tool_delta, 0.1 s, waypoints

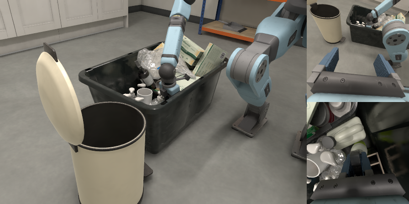R 119 611 1004, 20 96 17, 61 1 -79, 21. L 454 300 564, -74 40 54, 58 -3 81, 94. Camera 805, 3 53 85, 100 -5 0

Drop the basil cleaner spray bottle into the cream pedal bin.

R501500497500500500480 L500500500
